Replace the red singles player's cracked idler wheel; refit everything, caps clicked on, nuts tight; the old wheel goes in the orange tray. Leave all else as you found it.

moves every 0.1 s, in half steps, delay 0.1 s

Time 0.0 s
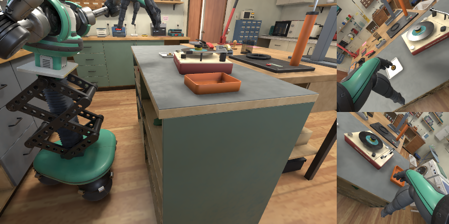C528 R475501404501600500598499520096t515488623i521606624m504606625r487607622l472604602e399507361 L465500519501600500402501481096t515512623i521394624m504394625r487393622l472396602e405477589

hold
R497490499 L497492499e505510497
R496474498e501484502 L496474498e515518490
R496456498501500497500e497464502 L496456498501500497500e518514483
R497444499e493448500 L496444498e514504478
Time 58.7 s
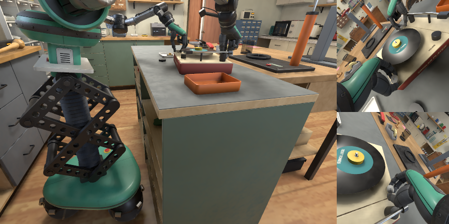C528 R563531453500600500552500585012t516532623i523566626m505553624r490540559l478540554e499473366 L515532497500600500400500509017t513472624i524440625m505441625r490460559l479460554e424502550

R493502500499398503500 L498502497503400501500e553492454
R492502498499396503500t502524491i497479493m500489495r500501499l500501498 L499502496503394501500t507472490r500499499l500499499
R491502497499400503500 L499502496502400499500
R488502493499434503500 L498500494502434499500
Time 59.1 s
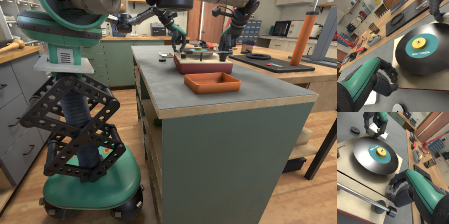C528 R564531454501600500485500599012t515532623i524565626m507553624r490541557l478541552e504482379 L515532497500600500418500443017t512473624i524441625m505441625r490459557l478459552e433501541

R490502492498472504500r499501499 Lt508472490i497512495r499499499
hold
hold
Rt504525490i498483494m500488494r500501500
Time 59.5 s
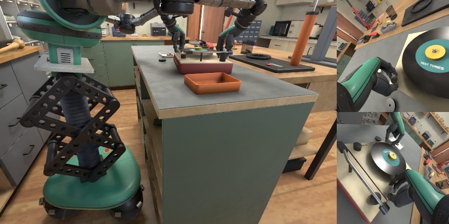C528 R564531455500600501457499590012t514532623i523565626m506553624r490542556l478542551e506483390 L514532497500600500438500422017t513473624i524440625m505441625r490458556l478458551e438502535

Rt503519494i499487496m500491496 Lt506479493i498510496m500509496r500499500
R497502492498502501500t501507498i500495499m499497498 L501500494500504500500t502493499i499503499m500503499
R501500494498508501500t499500500i499501500m499500500r500499500 L501500497500508500500t500501500i500499500m500499500r500501500
R503502498498518501500t500499500i499501500m500502500 L501502497500518500500t500501500i500499500m500499500r500501500e493494514
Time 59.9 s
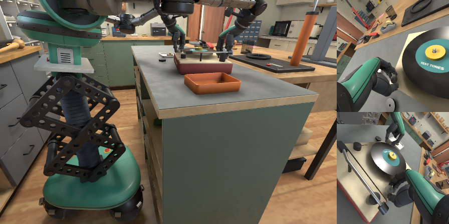C528 R564531454500600501458499591012t515531623i524565626m506552624r490543556l478542551e506483390 L515532497500600500437500423018t513473624i523439625m505440625r490457556l478458551e438502535

R503502498498532501500t500498500i499501500m499502500 L502502496500530500500t500502500i500499500m500499500
R501502494498562501500t500498500i499501500m499502500e489490420 L502502496498562501500t500502500i500499500m500498500
R500502493498590501500t500494500i499505500m499508500r500500501l500499501 L501502497499590503500t500506500i500493500m500493500r500500501l500501501
R497504495500600500500t500491500i500509499m500516500r500498503 L499500498498600501500t501507500i500489500m501489499r500502503l500502504
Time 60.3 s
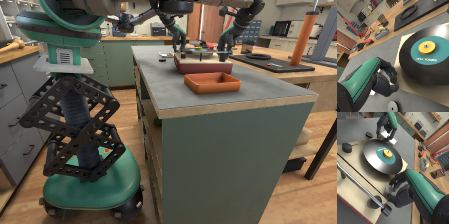C528 R564531454500600500481500598017t514529624i523567626m505555625r490542556l478542551e505483382 L515532496500600500420500440022t513475624i523437625m505438625r490458556l478458551e435501540

R496504498500596500500t501494501i500510499r500499506l501498505 L500500500498598501500t502504500i500488500m501491500r500501506l500501503e450498544
R497502499500592500500i501509499m501509501l501499503 L501498502497592499500t502500500i501491500m501496500r500501504l501502504
R497502499500590500500r500500503l501499506 L501494502497590499500t501498500i501496500r500500503l501502503
R496502501500590500500r500500502 L500492500497590499500i500502500r500500502l501501503
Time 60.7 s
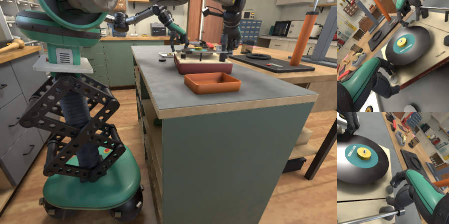C528 R564531453500600499548501588037t515522624i523576625m506571625r490541561l478540555e500478367 L515532496499600501400499505039t515480624i524425625m506428625r490460561l478460555e425501549

R496502501500592500500i501500500r500500502l500499504 L500492500497592499500i500503500r500500502
R497502502500594500500i500499501r500500504 L500496500497594499500i500502500r500500502
R498502501499600498500i500496501 L500500500499600498500r500500502l500500501
R497502502497606499500i499495501 L502500499500608500500r500500502l500500501
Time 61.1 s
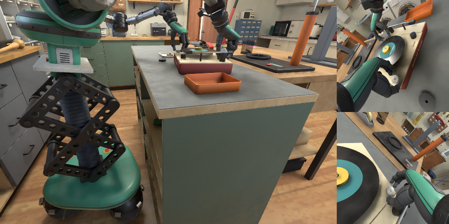C528 R563531453499600500591500540038t514522624i524578625m506572626r490541564l478539559e500474367 L514531496499600500424499564035t515479624i524427625m506430625r490460564l479461558e425501549

R498502501497612499500i500495500 L501504497500610500500m501497501l500500501
R500502500497610499500 L501510497498608501500m501496501
R498502501497576499500e514494573 L499510498498576501500
R497502502498534501500 L499502498500534500500m500499500
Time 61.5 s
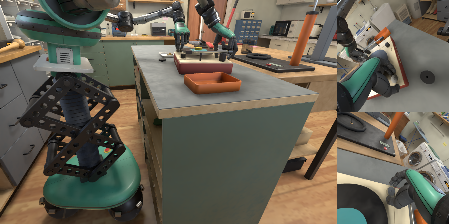C528 R563531453500600501594500466036t513522624i524573626m506573626r490540566l478539559e504473382 L515532496500600500490500599036t515479624i524428625m507428625r490460566l478461559e436499538

R494502499m500497499 Lm500501500
Rt502500500
Rm499495498 L500500500
hold
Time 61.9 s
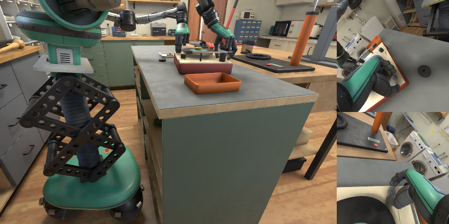C528 R563531453501600500588500452036t515522624i524572625m507575626r490540566l478539559e505472387 L515532496500600500504500600036t515479624i524428625m507428625r490460566l478461559e439498535

Rt501504500i500495500m499497499 Lt500496500i500503500m500504500
Rm500498499 Li500504500m500505500
R497502499i500495500 Lt500496500m500505500
R499502498498498501500t500505500i500494500m500498499 L500500500500498500500t500497500i500504500m500505500
Rm499498499 Lt500497500i500504500m500505500
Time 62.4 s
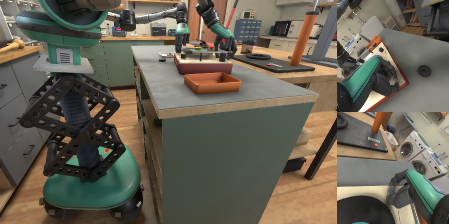C528 R562531453501600501588500452033t515524624i524567625m507576626r490540566l478539559e505472386 L515532496500600500504500600028t515475624i524431625m507433625r490460566l478461559e439498535

Rt500505500i500494500 L500500500500498500500t500497500m500505500
Rt500500499i500494500m500499500 Lt500501500i500504500m500505500
R500502500500498500500i500494500 L500500500500498500500t500502500i500504500m499500500
R500502500501480502500t500510498i499496499m500497500r500500499 L500502500500482500500e486500519
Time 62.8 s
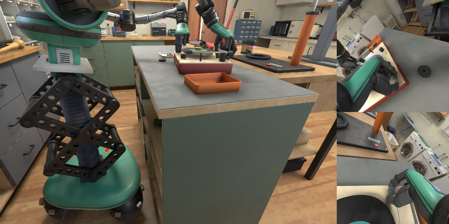C528 R562531453501600500588500453027t515525625i524561626m506574625r490540566l478539559e505472386 L514532496500600500503500600022t515474624i524436625m507438626r490460566l478461559e439498535

R500504500499442503500t501522495i498493497m499492498r500500497l501501498 L501502502501442502500m500499500
R499504498499406503500t503531490i497489495m499487496 L501502502503406501500t501490498i499503499m500505498r500500499
R502504496501388502500t503530489i498487494r500500497l501501497 L501502502502388499500t502480494i498508497m500510496r500500497l501499498
R507504495501386502500i498484494m500493498r500500497e476510426 L501502502499386498500t503472491i498512496m499515494
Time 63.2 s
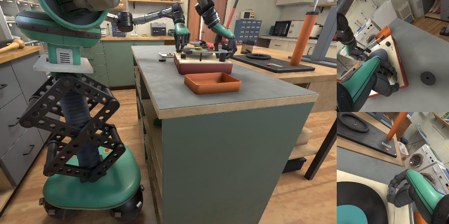C528 R562531454500600500599500488020t515529624i523561626m506567623r490541564l479540558e503473377 L514532496500600501467499594021t515474624i524438625m506437625r490460566l478461559e432500543

R508504494500394500500t502527490i497482494r500500497l500500498 L503502501499396498500i498513495r500500497l501499497e458510531
R509502496502402499500i497483494r500500497l500500498 L503502501500404500500i498512496m499515494r500500497e479516512
R512502497503408501500m500497499r500500497l500500498 L503502501500406500500l500500498
R512502497503410501500 L503502501500408500500m500515493r500500497l500500498
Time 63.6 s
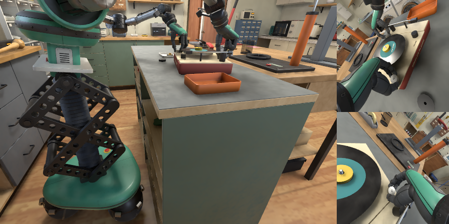C528 R562531454500600499580500560017t516529624i524561626m506563622r490540561l479540555e499476366 L514532496500600500412500547017t515471624i523439625m506438625r490460562l479460556e423502550

R513502498502408499500t502529489r500501497l500501498 L503502501500408500500t502476491l500500498
R513500501502404499500e522544546 L503502501501404502500r500499497l500499498
R513502501502400499500e526546570 L503502501501400502500e549488459
R513502501502400499500r500501499l500501498 L503502501503402501500m498516493r500499498l500499498
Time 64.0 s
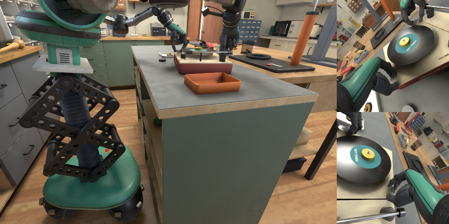C528 R562531453500600499527501596017t517529624i526560626m506563622r490541558l478541553e501482369 L514532496500600500402500482017t515471624i523438625m507438625r490460559l479460554e427503547

R512502504502402499500 L503502501503404501500
R511502505503422501500t499526490 L503502501501422502500e546496447
R509500506503458501500t500526490i494482494m500497499r499501499 L503502501501458502500r500499499l500499499
R508500504502486499500 Lt501478492i499511496m500514493
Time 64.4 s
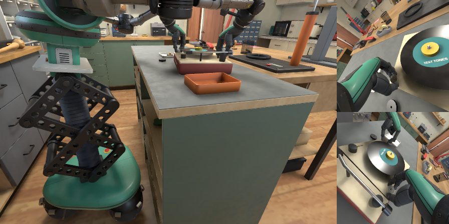C528 R563531453499600500463500593016t518531624i527563626m506563622r490542557l478542551e506486389 L515532496501600500433500425017t515471624i523439625m505438625r490459557l478459552e437502536

Lt500484495i499508497m501511495r499499499
Lr499499499
hold
Rt500520493i495485495 Lt500486496i499506498m499509496
R507502503501502497500t500508498i498494499m500499500 L502500499500504500500t500495499i500502500m499504499
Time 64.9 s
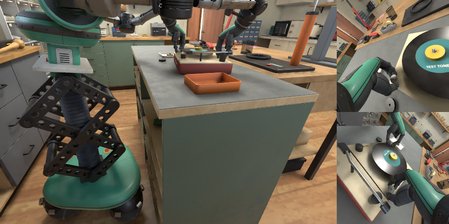C528 R563531453499600500458500591016t518532624i527564627m506563623r490543556l478542551e506486391 L514532496500600500438500422018t515471624i523439625m507438625r490458556l478458551e438501535

R505502497501508497500t500499500i500501500m500501500 L503502498498508501500t500501500i500499500m499500500
R503502498502516499500t500499500i500501500 L503502498498516501500t500501500m500499500
R503502498500528500500t500498500i500502500m500502500 L502502499500528500500t500502500i500498500m501498500
R503504498500558500500t500498500i500502500m500502500 L500502500500558500500t500502500i500498500m501497500
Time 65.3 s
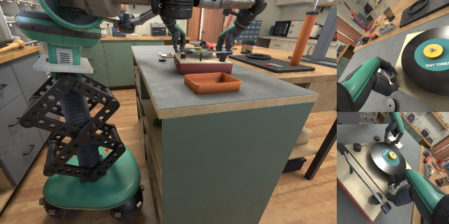C528 R563531453500600500463500593020t519531624i527566627m506565623r490543556l478542551e506486388 L515532496500600500433500426021t515473624i524437625m505437626r490458556l478458551e438501536

R501504497500588500500t499495499i499505499m500506500r500500501l500500501e476492398 L500502500498588501500t500505500i500495500m500494500r500501501l500501501
R498504497502600499500t498493500i499508498m500508501r500500503l500498504 L500500500498600501500t500507500i500492500m500490500r500501502l501502503e444496560
R497504499502598499500t498494500i498507498m500507502r500499503l500499503 L500498500498600501500t500504500i500492500m500491499r500502506l501503504
R498502501502596499500t498496501i497506499m501503502r500498506l501499504 L501496502497596499500t500501501i500494501m500493500l501501505
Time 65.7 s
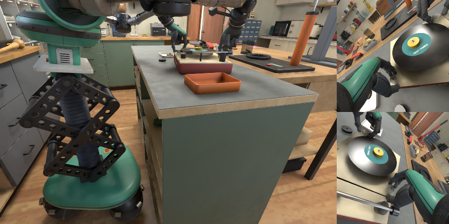C528 R563531452500600499516501599029t518526624i527570626m506570623r490543557l478541552e502484371 L515532496499600501404500471031t515478624i524433625m506431625r490459557l478459552e429501545

R497502502500594500500t498497500i496502499m501499501r500499504l501500503 L501492502497594499500t500499500i500498500m500499500l500501503
R496502501500594500500i497500500r500500504l500500503 L499492503497594499500i500501500m500502500r500500502
R497502502500598500500t500498500i499497501r500500502l500500502 L499494503497598499500t500499500m500503500r500500502l500500502
R499502503500604500500t503506500i500500501m500498500r500499503l501499503 L501498502497602499500l501500502
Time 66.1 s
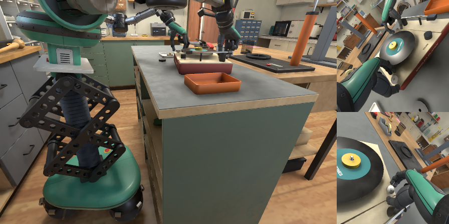C528 R563531452500600500574501567037t513521624i523575624m507572625r490541563l478540556e499481364 L514531496499600501408499538037t515479624i524428625m506426625r490460562l478461557e424501550

R501502504497608499500t503517497i500495500m499493498r500499500l501499500 L501498502497606499500r500500502
R501502502497610499500t503526493i500490498m499488496r500500497l501500498 L502502499498610501500r500500502l501500502
R501502502497612499500t500494501i501498501m500502501r500500501l500500501 L501508497500612500500r500500502
R503500501497602499500t502490502i501502501l500500502e522494592 L501510497500602500500m501497501
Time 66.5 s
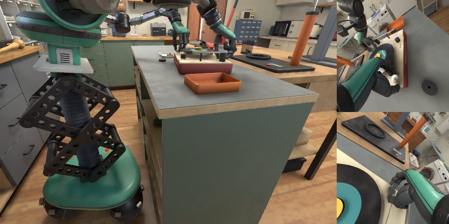C528 R562531453500600501599500488020t512531623i523568624m506563623r490540563l479540557e504480378 L514531496500600500467500595034t515478624i524429625m506429625r490460565l479461559e434500541

R502500503497564499500t504488502i500504501r500500502l500499502 L502508499500562500500
R499500503t504492501r500500501 L501504502500524500500m500500501
Rm500502500 Lm500501500
Rt502497500
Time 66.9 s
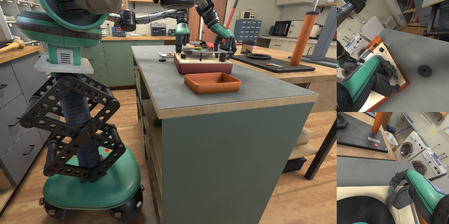C528 R563531453501600500588500452036t515520625i523572626m506571626r490540565l478539559e505479386 L515532496500600500505500600035t515478624i524429625m507427625r490460566l479461560e439498535

hold
Rt500499500 L500500500
R500502500t500501500 L501500502
R500504500 L499502503m499500500
Rt500502500
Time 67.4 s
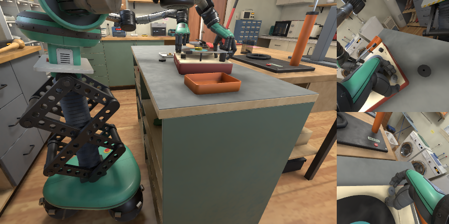C528 R562531453500600500588500452039t516518625i523572626m506572625r490540566l478539559e505479386 L515532496500600500505500600035t515478624i524429625m507428625r490460566l479461560e439498535

Rm500499500
Rt499503500
Lt500499500
Rt499504500 Lt500495500i500504500m500505500
R502504499500500500500 L502502499501498502500
Lt500495500i500504500m500505500
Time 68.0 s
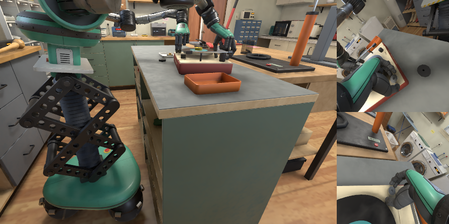C528 R562531453500600500588500452037t516520625i523572626m506571625r490540566l478539559e505479386 L514532497500600500505500600030t515476624i524430625m506431625r490460566l479461560e439498535

R502504499500498500500t499504499 L503502501500498500500t500495500i500504500m500505500
L501502502t499500500i500504500m500505500
L500502500500498500500i500505500m501505500
Rm500501500 Li500505500m501502500
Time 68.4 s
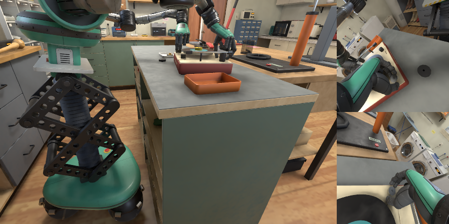C528 R562531453500600500588500453033t515523624i523572626m506571625r490540566l478539559e505479386 L515532496500600500503500600023t515474625i524435625m506437625r490460566l479461560e439498535

R502502499500498500500 L500502500500498500500i500505500m500499500
R502502499500470500500 L501502502500472500500i500503500e478504525
R501504497500430500500 L501504502503430501500t501487497i499505498m499506498r500500499l500500499
R498504497500398500500t499500501m500502501 L501504502503398501500t502477493i498509496m500511496r500500497l500500497
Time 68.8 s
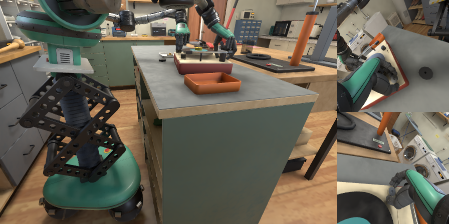C528 R563531454500600500594500466033t515524624i523572626m506571625r490540566l478539559e505479384 L515532496500600500489500599022t515474625i524438626m506436625r490460566l479461560e438499537

R499504496501386502500t499499501e474504416 L501504502502384499500t503471490i497513495m500514494l501500497
R502504496501388502500t499498501 L501504502499388498500r500500497
R504504495502396499500t498497500m500499500 L502504499499396498500m499514494r500500497l501499497e464514525
R503504498502400499500t499497500 L502504499500400500500t504473490
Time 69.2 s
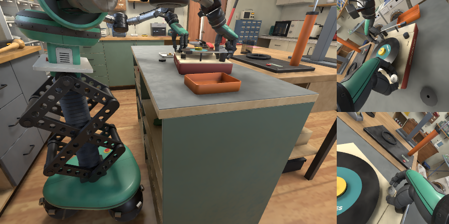C528 R562531453499600499591501542034t516524625i523573626m506573626r490540566l478539559e500480368 L514532496500600500422500563018t514471624i524439625m507438625r490460562l479461557e425501549

R503502498503402501500t498497500 L503504501502402499500r500500497l500500498
R503502501503404501500i501494499 L503504501502404499500t506473490r500499497l500500498
R498502504503402501500i501491499 L502504499502404499500
R493502505501398502500i503489499 L500502500502400499500i498510496r500499498l500499498
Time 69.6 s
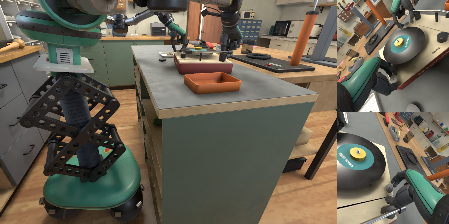C528 R565531452500600499545501589038t516523625i520579626m506572626r490540566l478539559e499483365 L515532496499600500400499499018t512472624i523440625m506439625r490459559l479460554e424503549

R487502506501394502500i505488498e526512574 L500502500502400499500e553494454
R482502505502392503500t494495500i507487498e528506597 L500502500502400499500
R475500505502396506500t494492500i509487498 L498502501503406498500t509471489i499508497r500499499l500499499e554488441
R467500505500428507500t497495500i509487498 L497500499503440498500
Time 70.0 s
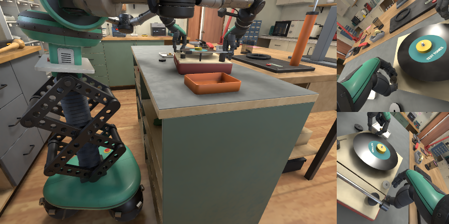C528 R569532453503600500472501596036t514521624i515574625m505571625r490540566l478539559e506485386 L515532497499600499430499429017t508473624i523443623m506439625r490459557l478459552e437501537

Rt501500500i510488498m501501500 L497500499503476498500t514470490i499505499l500499499
Rt502502500i503499500m501502501 Li498507498r499499499
Ri502500500 Li497511496
R502502496501496502500i501501500 Lt504473490
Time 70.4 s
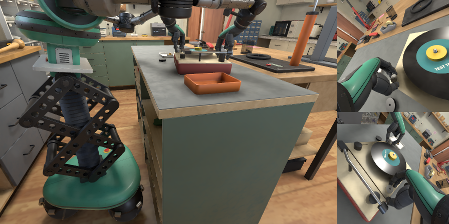C528 R563531453501600500458500591033t515521624i526567624m506572626r490540566l478539559e506485390 L514532497500600500438500422017t517471624i524439625m506439625r490458556l478458551e438501535

Ri500501501 Lt503476491i498511496m499512494
R499502498500502500500i499501501 L501502497498502501500t501489497i499505499m500505498
R500502500498506501500i499501501 L501502497498506501500t501500500i500499500m500499500
R502502499498514501500i498501500 L501502497500516500500t500501500
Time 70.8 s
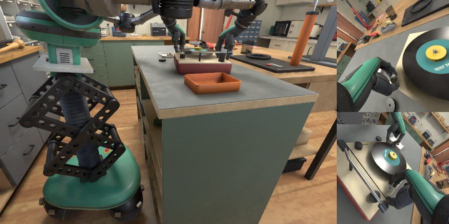C528 R563531453500600500459500591034t515521624i526569625m506572626r490540566l478539559e506486390 L515532497500600500437500422018t517472624i523439625m506438625r489457556l478458551e438501535

R502502499500524500500i498502500 L503502498500524500500t500501500i500498500m500498500
R501502497500552500500 L502502499498552501500t500502500i500498500m500498500e473496538
R501502497500584500500 L500502500498584501500t500503500i500495500m500496500
R497502499500600500500e471488401 L498502501498600501500t499507500i501490500m500492500r500501504l501502502
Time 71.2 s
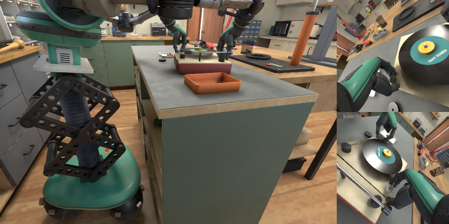C528 R564531453500600499485501599035t515522624i524571625m507572625r490540566l478539559e505486382 L515532496500600500418500443023t518474624i523437625m506436625r489457556l478458551e435500539

R496502501500600500500m500501500 L498500501500600500500t497507500i501489500l500501503
R496504501502596499500i500501500 L500498500498598501500t498504500i501490500r500502507l501502506
R497504499502592499500 L500494500497596499500t499499500l500500504
R498504501500592500500 L500492500497594499500r500500503l500500502
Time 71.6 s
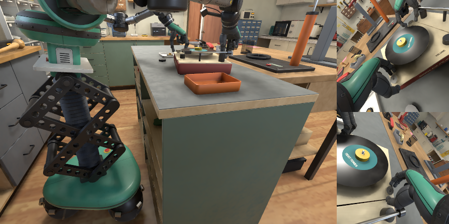C528 R563531452500600500559500581035t514521624i524571625m507572625r490540566l478539559e499482364 L515532496499600501402499518039t515480624i524424625m506428625r490460563l478460556e424500550

R498504501498596501500 L500494500497598499500i500503500r500500502l500500502
R498504504498602501500t502501500 L502496499497604499500i500502501r500500502
R499504503497608499500m500499500 L503498501497606499500i500503501
R501502502497610499500 L502500499499610498500r500500501l501500501
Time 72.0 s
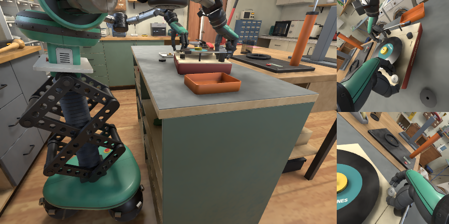C528 R562531453499600501595500531035t514522624i524572625m507572625r490540566l478539559e500481366 L514531497500600500431499572035t515479624i524427625m506431625r490460565l478460558e425501549

R501502502497612499500t502500500 L502504499500612500500
R501502502497608499500t503500500e523492594 L501510497500606500500m501496501
R499502503497572499500 L501508497498572501500r500500501l500501501
R498502501497530499500
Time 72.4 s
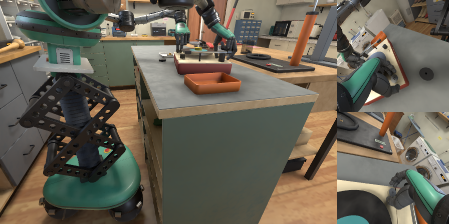C528 R563531453500600501591500458036t514522624i524572625m507573626r490540566l478539559e505480382 L515532496501600500499500600035t515479624i524429626m507428625r490460566l479460559e437499538

Lm499500500
Rt502500501 L497500502503500501500
Lm500501500
Rt501501500i500498500m499498499 Lt500498500i500503500m500502500
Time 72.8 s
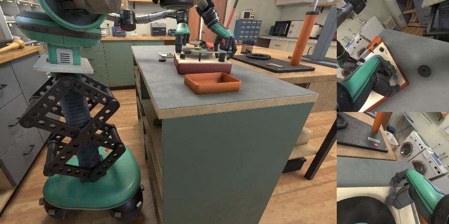C528 R563531453501600501588500452036t516522624i524572625m507574626r490540566l478539559e505480386 L515532496500600500505500600036t515479624i524428626m506427625r490460566l478461560e439498535

Rt500505500i500495500 Lt500495500i500506500m500505500
L500502500500498500500i500506500m500505500
R500502500498498501500i500495500m500499500 Lt499496500i500507500m500505500
Rt499505500i500495500 Lt499496500i500507500m500505500
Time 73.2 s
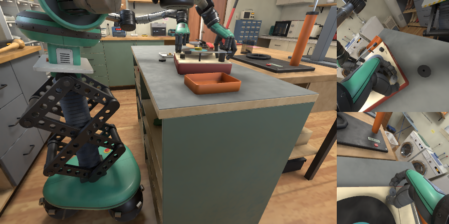C528 R562531453500600501588500453031t516525625i524567625m506575626r490540566l478539559e505480386 L514532496500600500504500600026t515474624i524434626m506433625r490460566l478461560e439498535

Rt499501500i500495500 L501502502502498499500t500501500i500507499m500505500
Ri500495500 Li500507499m500505500
R500504500500498500500i500495500 L500502500500498500500i499502499m500505500
R500504500500492500500i500495500 L501502502501494502500t500495499i499504499m500502499e496496505
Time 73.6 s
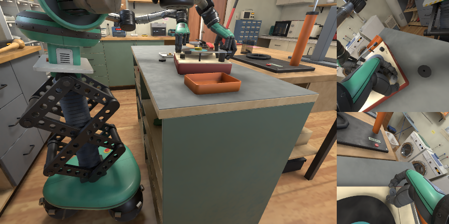C528 R562531454500600501589500454027t515525625i524561625m506574626r490540566l478539559e505480385 L514532496500600500503500600022t515475624i525439626m506438626r490460566l478461560e439498536

R501504497498460501500i500495500 L501502502501460502500t501484496i498508497m500506497r500500498l501499498e472506534
R499504496498420501500i500494500 L502502503502418499500t502474492i498513495m500510494r500500497
R499504496499394503500i500494500e476500412 L501504502502392499500t503472490i497516494m499513493l501499497
R499504496501384502500t499506499i499498499m500497499 L501502502502384499500m499513494r500500497
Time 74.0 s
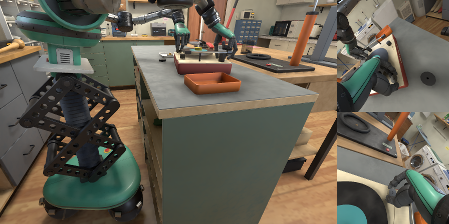C528 R563531453500600500599500489026t517524625i524556626m506574626r490540566l478539559e504480378 L515532496500600501466499594018t514472624i525439625m507438625r490460564l479460558e434499542

R501506494501388502500t500518495i498493496m500492497r500500498l501501499 L501504502500390500500t504474491r500500497l501500498
R503506493502396499500t501528491i497488494m499488496r500500497l501501497 L503504501499396498500i497514495r500500497l500500498e469516519
R507504493502402499500t501530489i496484493m499489496 L503504501502402499500r500500497l500500498
R510504493502406499500i496483494m500492498r500500497l501500498 L501502502502404499500
